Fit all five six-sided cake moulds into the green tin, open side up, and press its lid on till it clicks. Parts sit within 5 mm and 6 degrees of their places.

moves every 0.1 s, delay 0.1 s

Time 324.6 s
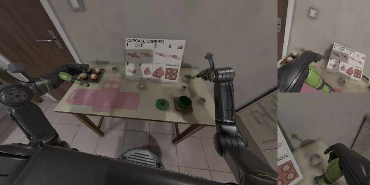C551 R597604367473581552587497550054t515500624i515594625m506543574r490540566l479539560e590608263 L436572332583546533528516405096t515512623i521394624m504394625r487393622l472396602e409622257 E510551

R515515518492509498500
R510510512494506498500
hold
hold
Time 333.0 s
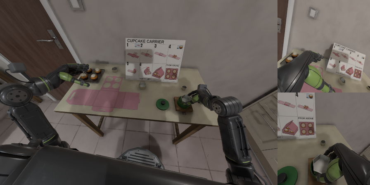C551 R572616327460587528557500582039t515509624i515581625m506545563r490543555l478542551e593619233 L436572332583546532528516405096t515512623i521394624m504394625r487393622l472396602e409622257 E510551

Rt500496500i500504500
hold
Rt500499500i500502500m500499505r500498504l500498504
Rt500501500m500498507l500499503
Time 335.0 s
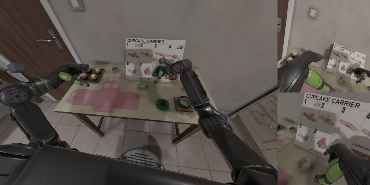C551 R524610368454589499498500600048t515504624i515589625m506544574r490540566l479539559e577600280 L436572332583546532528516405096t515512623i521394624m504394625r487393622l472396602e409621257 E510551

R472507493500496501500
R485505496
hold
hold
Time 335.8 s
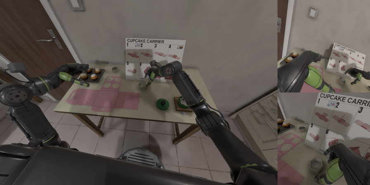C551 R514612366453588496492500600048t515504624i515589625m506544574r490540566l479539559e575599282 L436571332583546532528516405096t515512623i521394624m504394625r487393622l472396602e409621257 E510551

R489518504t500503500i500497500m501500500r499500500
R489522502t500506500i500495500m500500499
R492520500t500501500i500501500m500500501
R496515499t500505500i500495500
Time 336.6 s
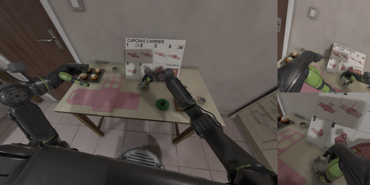C551 R508624368453588496492500600032t515514625i515579626m506544574r490540566l479539559e569602281 L436571332583546532528516405096t515512623i521394624m504394625r487393622l472396602e409621257 E510551

Rt501512498i502489498m500500497r500500497l501500497
Rt501514498i502487498m500500497
Rt500515498i501485498m500500497r500500497
Rm500500497r500500497l500500498
Rt501515498m500500497l500500498
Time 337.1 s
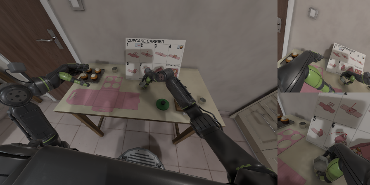C551 R508625368453588496492500600030t515516624i515577625m506544570r491540562l479539556e569602281 L436572332583546532528516405096t515512623i521394624m504394625r487393622l472396602e409621257 E510551

Rm500500497r500500497l500501498
hold
Rm500500497r500501497l500501498
Rt501512499i502489499
Rt500504500i500496500m500500501r500500501l500499500
Rt500499500i500501500l500499501
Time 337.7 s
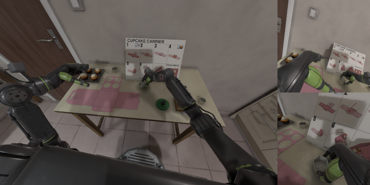C551 R508624368453588496492500600030t515515624i515577625m506544566r491541558l479541553e569602281 L436572332583546532528516405096t515512623i521394624m504394625r487393622l472396602e409621257 E510551

Rt500497500i500503500
Rt500497500
hold
Rt500499500i500501500m500500502r500500502l500500502
R500500499m500500504
Rt500506500i500495500m500500506r499500506l501499505
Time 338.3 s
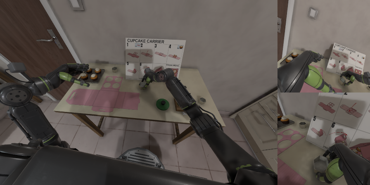C551 R508625368453588496492500600035t515512624i515581626m506544569r491540561l478540555e569602281 L436572332583546532528516405096t515512623i521394624m504394625r487393622l472396602e409621257 E510551

Rt500505500
R501499499t500505500i500495500m500500503
Rt500503500m500500501
Rt501508499i501491499m500500498r500500498l500501499
Rt501514498i502486498m500500497r500500497l500500497
Rt501515498i502486498m500500497l501500497
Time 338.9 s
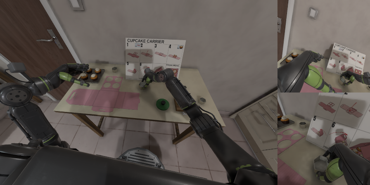C551 R508625368453588496492500600031t515515625i515578626m506544574r490540566l479539559e569602281 L436572332583546532528516405096t515512623i521394624m504394625r487393622l472396602e409621257 E510551

Rt501516497i501484497m500500497r500500497l501501497
Rm500500497r500500497l501501497
Rt501515498m500500497
Rm500500497r500500497l500500498
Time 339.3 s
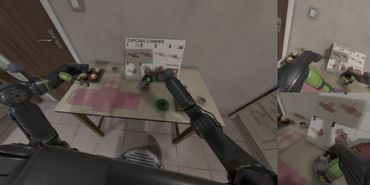C551 R508625368453588496492500600030t515516624i515577625m506544570r490540562l479540555e569602281 L436572332583546532528516405096t515512623i521394624m504394625r487393622l472396602e409621257 E510551

hold
Rt501516498m500500497r500501497l500500498
hold
Ri502485498m500500497l500501498
R501497499
R501487499m500501498r500501499l500501499
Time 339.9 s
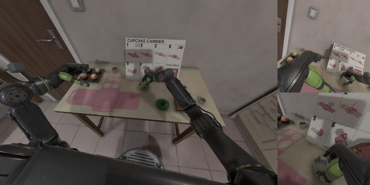C551 R508625368453588496492500600030t515515624i515577625m506544565r490541557l479540552e569602281 L436572332583546532528516405096t515512623i521394624m504394625r487393622l472396602e409621257 E510551

R501474498
R505460496
R512455492r500501499l500501500
R525463484
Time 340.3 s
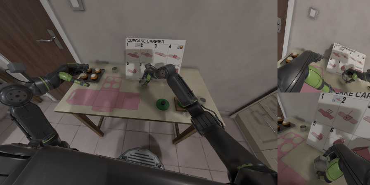C551 R509615367453588496492500600030t515516624i515577626m506545563r490542557l478541551e571599283 L436572332583546532528516405096t515512623i521394624m504394625r487393622l472396602e409621257 E510551

R538477477500501500500
R547489474500505500500
R551496474500510500500
R552500476500514500500e536508470
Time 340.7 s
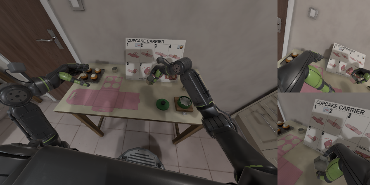C551 R523604359453588498496500600030t515516624i515577626m506545563r490542556l478542551e582599278 L436571331583546532528516405096t515512623i521394624m504394625r487393622l472396602e409621257 E510551

R552500478499517500500
R552500478499518500500
R552500477500518500500
R550500474500518500500
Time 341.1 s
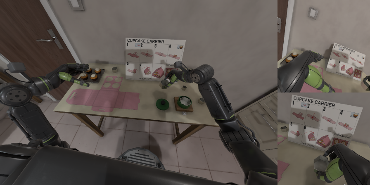C551 R545604350454588509520500598030t515516624i515577626m506545563r490542556l478542551e596602265 L436571332583546532528516405096t515512623i521394624m504394625r487393622l472396602e409621257 E510551

R547500469499518500500
R540502463499518499500
R533504460500517499500
R524508465500512500500
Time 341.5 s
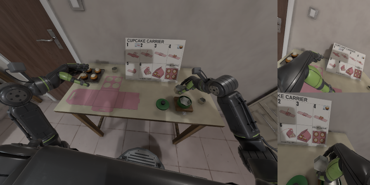C551 R565604337458588521545500589030t515516624i515577626m506545563r490542556l478542551e606603248 L436571332583546532528516405096t515512623i521394624m504394625r487393622l472396602e409621257 E510551

R516511475499507500500
R508508487499503500500
hold
hold
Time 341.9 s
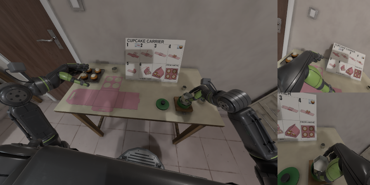C551 R572608327462588526556500583030t515516624i515577626m506545563r490542556l478542551e611604235 L436571332583546532528516405096t515512623i521394624m504394625r487393622l472396602e409621258 E510551

R500499500
R500500500
R500502500500502500500
R500506500
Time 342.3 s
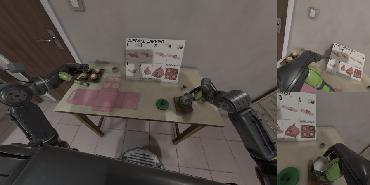C551 R572608326462589526556500583030t515516624i515577626m506545563r490542556l478542551e611604235 L436571332583546532528516405096t515512623i521394624m504394625r487393622l472396602e409621258 E510551

R500509499500502500500
R500511499
R500510500500500500500
R500509500
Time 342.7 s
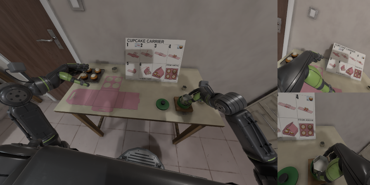C551 R572612326462589527558500581030t515516624i515577626m506545563r490542556l478542551e610605233 L436571332583546532528516405096t515512623i521394624m504394625r487393622l472396602e409621258 E510551

R500507499
R500505500
hold
hold
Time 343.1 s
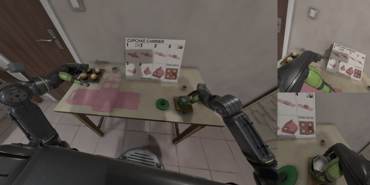C551 R572615327462589527558500582030t515516624i515577626m506545563r490542556l478542551e609606232 L436571332583546532528516405096t515512623i521394624m504394625r487393622l472396602e409621258 E510551

R500499499
hold
Rt500512498i501488498
Rt500504500i500496500
R500500500t500499500i500501500
Rt500497500i500503500
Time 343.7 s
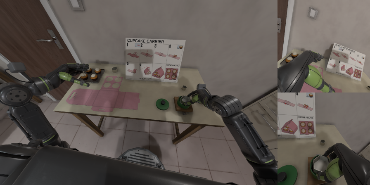C551 R572615327462589527558500582031t515515624i515578626m506545563r490542556l478542551e609606232 L436571332583546532528516405096t515512623i521394624m504394625r487393622l472396602e409621258 E510551

Rt500495500i500505500
hold
Rm500499503r500499502l500499501
Rt500499500m500499506r500497503l500500503
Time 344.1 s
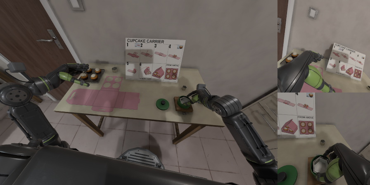C551 R572616327462589527558500582038t515510625i515583626m506545563r490542556l478542551e609607232 L436571332583546532528516405096t515512623i521394624m504394625r487393622l472396602e409621258 E510551

Rt500501500r500498506l500499503
R501498500t500498500i500503500m500500506l501498506
R502491504m500500506r500500503
R503483508500501500500r500500502l500500503
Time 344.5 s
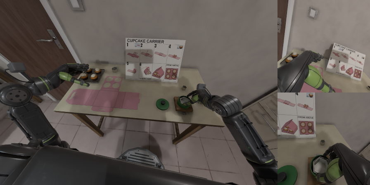C551 R572615327462589527558500582040t515510625i515585626m506544570r490540562l478540556e609606232 L436571332583546532528516405096t515512623i521394624m504394625r487393622l472396602e409621258 E510551

R505481514500506500500r500500502l500500502
R506483518501511500500m500500501r500500502
R507487521501515500500r500500502
R508491522501517500500r500500502
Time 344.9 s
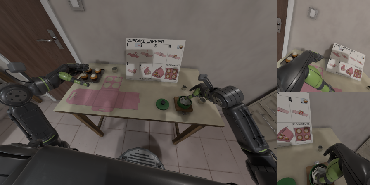C551 R575608333465588532567499575042t515508625i515586626m506543574r490540564l478540559e608606240 L436571332583546533528516405096t515512623i521394624m504394625r487393622l472396602e409621258 E510551

R508494523501517501500l501500501
R508496524501517501500
R508498523501517500500
R507499522501515500500
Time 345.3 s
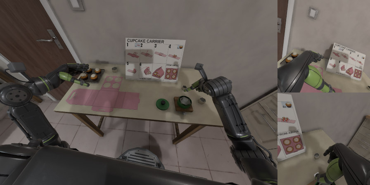C551 R579606344473587541583500555042t515508625i515586626m506543574r490540566l479539560e601607252 L436571332583546533528516405096t515512623i521394624m504394625r487393622l472396602e409621258 E510551

R506499518501512500500e490496518
R504499512500509500500
R503499506500505500500
R501499501
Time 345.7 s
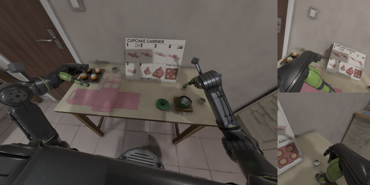C551 R581606351480587545591500541042t515508625i515586626m506543574r490540566l479539560e596606260 L436572332583546532528516405096t515512623i521394624m504394625r487393622l472396602e409621257 E510551

hold
hold
hold
B500504502
B501512505
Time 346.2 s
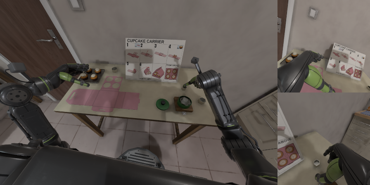C551 R582606351480587545591500540042t515508625i515586626m506543574r490540566l479539560e596606261 L436572332583546532528516405096t515512623i521394624m504394625r487393622l472396602e409622257 E510551

B502522508
R496498500500501499500 B503531512
B503539515
B504545518
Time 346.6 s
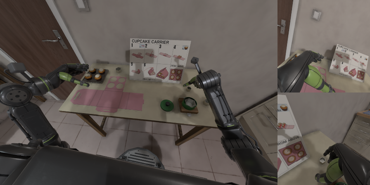C551 R581606351480587545592500540042t515508625i515586626m506543574r490540566l479539560e594606261 L435571332582546533528516405096t515512623i521394624m504394625r487393622l472396602e408622258 E510551

B504551520
B505556522
B505561524
B505563525
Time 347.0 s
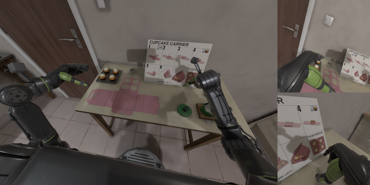C551 R581606351481587545592500540042t515508625i515586626m506543574r490540566l479539560e595606261 L436571332582546532528516405096t515512623i521394624m504394625r487393622l472396602e408622257 E510551

B504565525
B505565525
B505564525
B505562525
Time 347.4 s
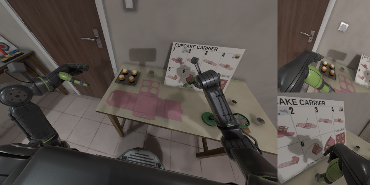C551 R581606351481587545592499540042t515508625i515586626m506543574r490540566l479539560e596606261 L436572332583546532528516405096t515512623i521394624m504394625r487393622l472396602e409622257 E510551

B504558523
B504553521
B504547519
B503541516
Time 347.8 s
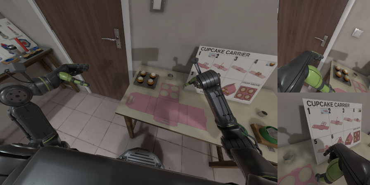C551 R582606351481587545592499540042t515508625i515586626m506543574r490540566l479539560e596606260 L436572332583546532528516405096t515512623i521394624m504394625r487393622l472396602e410621257 E510551

R502500499 B503533513
B502525510
B502516507
B501508503
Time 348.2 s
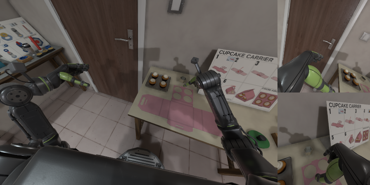C551 R582606351481587545592499540042t515508625i515586626m506543574r490540566l479539560e597606260 L437572331583546532528516405096t515512623i521394624m504394625r487393622l472396602e410621257 E510551

hold
hold
hold
hold
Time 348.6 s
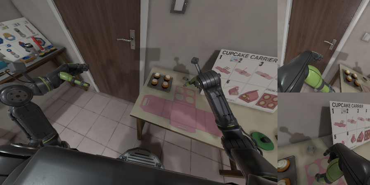C551 R582606351481587545592499540042t515508625i515586626m506543574r490540566l479539560e596606260 L436571332583546532528516405096t515512623i521394624m504394625r487393622l472396602e409621257 E510551

hold
hold
hold
R501499499
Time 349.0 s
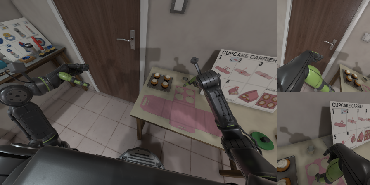C551 R581606351481587545592499540042t515508625i515586626m506543574r490540566l479539560e596606261 L436572332583546532528516405096t515512623i521394624m504394625r487393622l472396602e409622257 E510551

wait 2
R500499499 E488496
E463488
E429477
E396466
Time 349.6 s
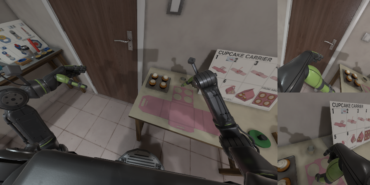C550 R576606355479587544590499544042t515508625i515586626m506543574r490540566l479539560e594606265 L431572328581546536533516407096t515512623i521394624m504394625r487393622l472396602e408622253 E507550

E372458
E359454
E360454
E373458
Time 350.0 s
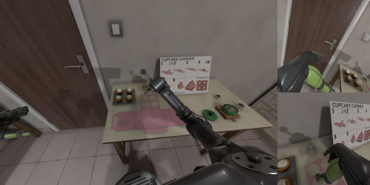C541 R506610375460587529558499581042t515508625i515586626m506543574r490540566l479539560e564610305 L391576283554546570573516433096t515512623i521394624m504394625r487393622l472396602e406626206 E479541

E399467
E434478
hold
hold
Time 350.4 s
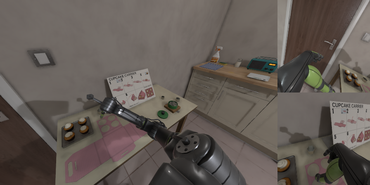C532 R436614361452587508514499599042t515508625i515586626m506543574r490540566l479539560e520614326 L376580227516546587595516474096t515512623i521394624m504394625r487393622l472396602e425630165 E452532

hold
hold
hold
hold
R497506505
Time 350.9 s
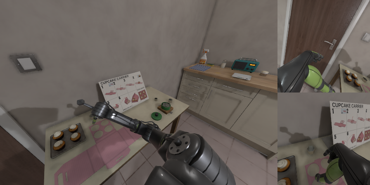C531 R429614358451587505510499600042t515508625i515586626m506543574r490540566l479539560e515614327 L376580221512546588596516479096t515512623i521394624m504394625r487393622l472396602e428630162 E449531

R492512511500501501500
R484510519
R477504527500502501500
R473500531500502502500
